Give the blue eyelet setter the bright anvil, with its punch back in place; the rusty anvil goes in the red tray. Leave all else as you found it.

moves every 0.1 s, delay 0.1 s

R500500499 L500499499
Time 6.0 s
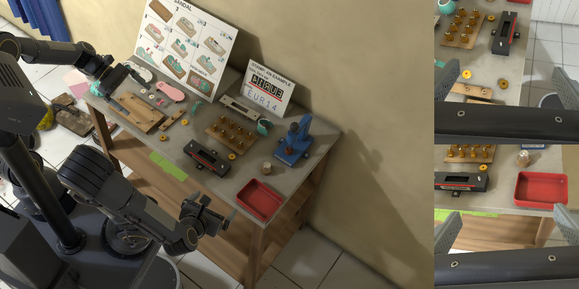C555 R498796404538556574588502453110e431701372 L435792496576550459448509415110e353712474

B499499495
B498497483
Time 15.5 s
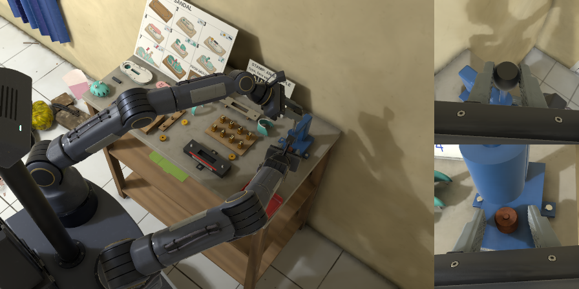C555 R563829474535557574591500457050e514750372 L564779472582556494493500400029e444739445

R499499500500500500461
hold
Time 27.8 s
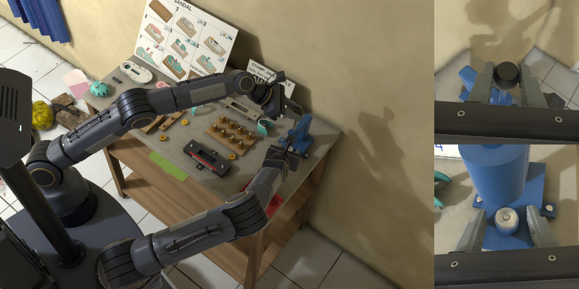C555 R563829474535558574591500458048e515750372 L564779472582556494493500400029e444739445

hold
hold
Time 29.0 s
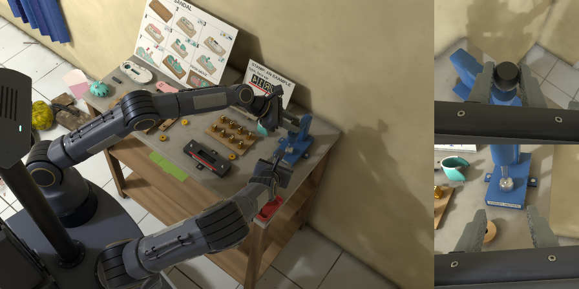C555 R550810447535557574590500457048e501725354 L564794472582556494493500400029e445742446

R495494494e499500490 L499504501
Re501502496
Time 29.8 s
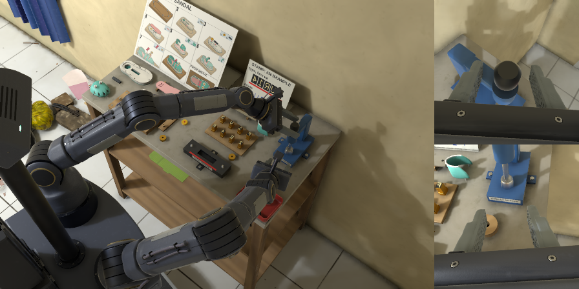C555 R548808445535557574591500458048e499724348 L564796472582556494492500400056e446743447

L494496500
R498499500 L488492501
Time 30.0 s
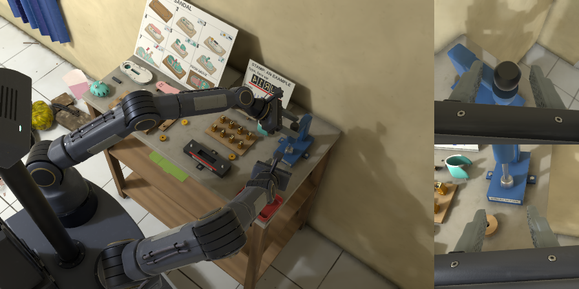C555 R548808445535558574591500458048e499724348 L564796472582556494492500400056e446743447

L478484501
L469479502
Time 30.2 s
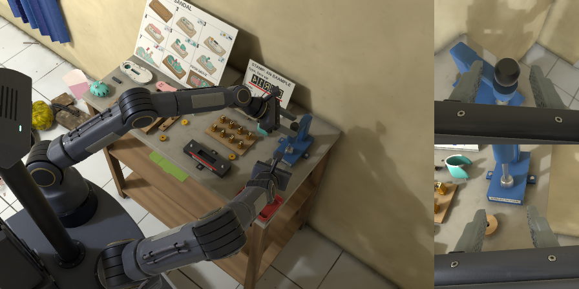C555 R548808445535558574591500458048e499724348 L561794472582556494493500400056e444740447

L463474502
L459472503500500500500
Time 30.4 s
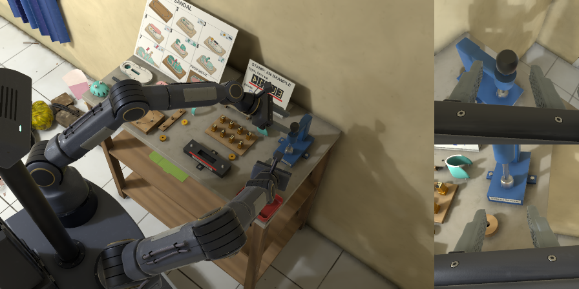C555 R548808445535557574591500458048e499723348 L555790473583556494493500400056e439733447

L461473502
L465477502
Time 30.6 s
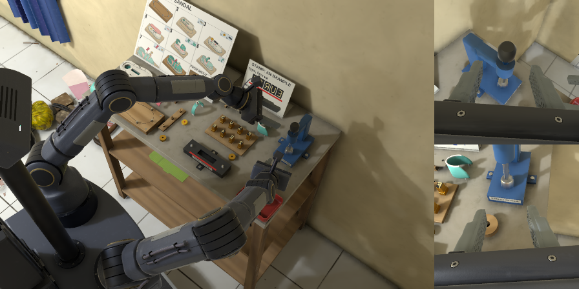C555 R548808445535557574591500458048e499724348 L546784473583556494493500400056e432725448

L475483501
L484490501
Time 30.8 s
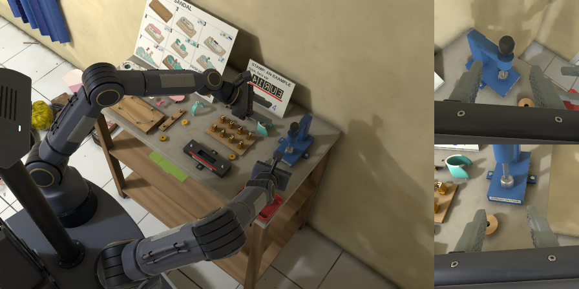C555 R548808445535557574591500458048e499724348 L539779474583556494493500400056e425719448

L492496501
hold
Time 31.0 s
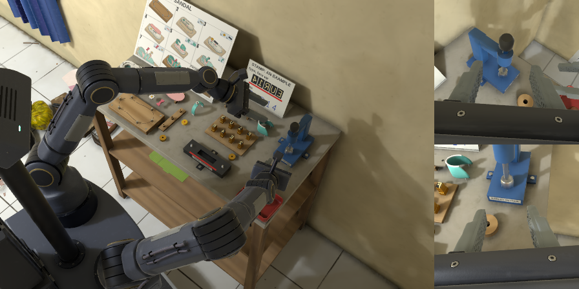C555 R548808445535558574591500458048e499724348 L537778474583556494493500400056e422716448

L499499500
hold
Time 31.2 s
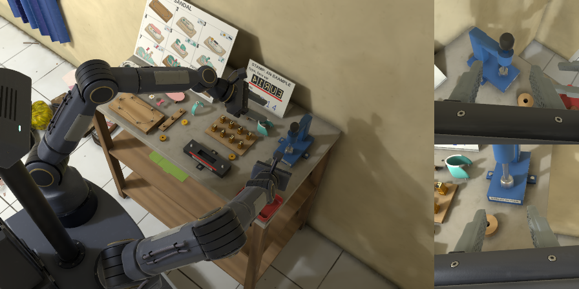C555 R548808445535558574591500458048e499724348 L537778474583556494493500400056e421716448

hold
hold
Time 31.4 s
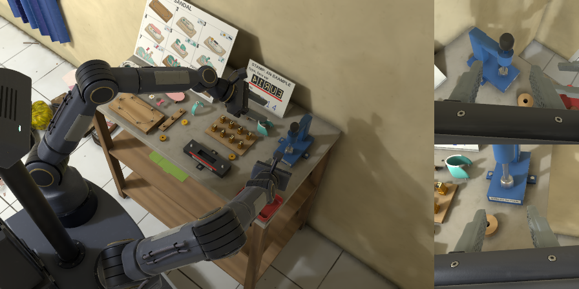C555 R548808445535557574591500458048e499724348 L537778474582556494493500400056e422716448

hold
hold
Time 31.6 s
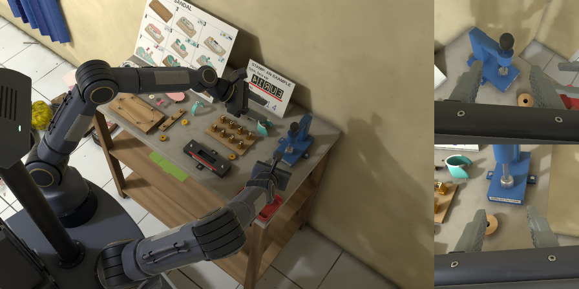C555 R548808445535557574591500458048e499724348 L537778474582556494493500400056e422716448

hold
hold
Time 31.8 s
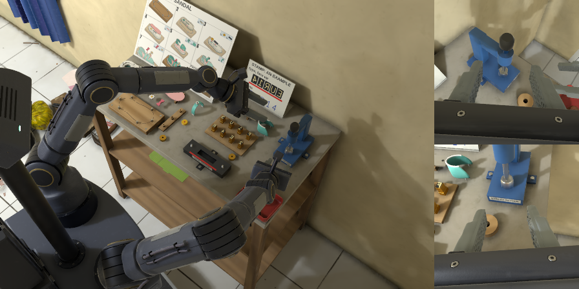C555 R548808445535558574591500458048e499724348 L537778474582556494493500400056e422716448

done
